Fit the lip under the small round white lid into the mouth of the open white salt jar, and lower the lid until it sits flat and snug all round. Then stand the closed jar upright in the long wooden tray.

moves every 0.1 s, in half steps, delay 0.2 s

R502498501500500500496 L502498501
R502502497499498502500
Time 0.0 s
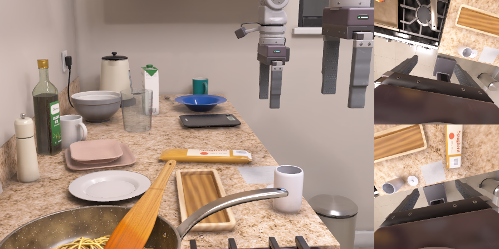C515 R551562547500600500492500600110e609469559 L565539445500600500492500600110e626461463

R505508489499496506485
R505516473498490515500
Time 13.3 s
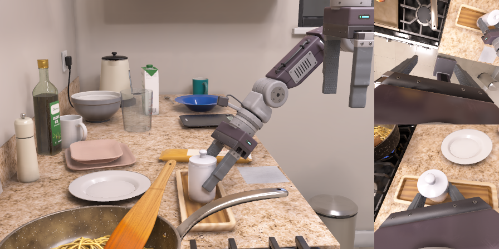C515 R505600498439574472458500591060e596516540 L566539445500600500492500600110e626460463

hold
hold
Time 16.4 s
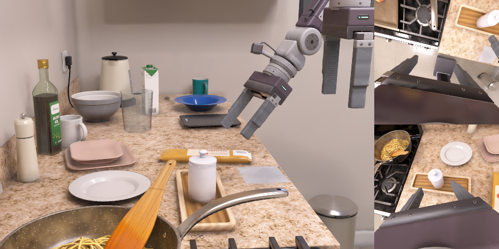C515 R525570507439574472458500591084e608475545 L565539445500600500492500600110e626461463

hold
hold
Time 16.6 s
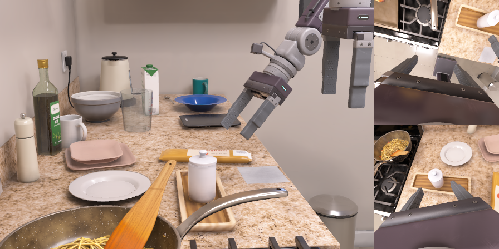C515 R525571507439574472458500591084e608475545 L565539445500600500492500600110e626461463

hold
hold
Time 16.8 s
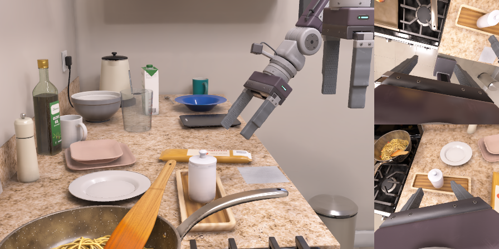C515 R525571507439574472458500591084e608475545 L565539445500600500492500600110e626461463

done
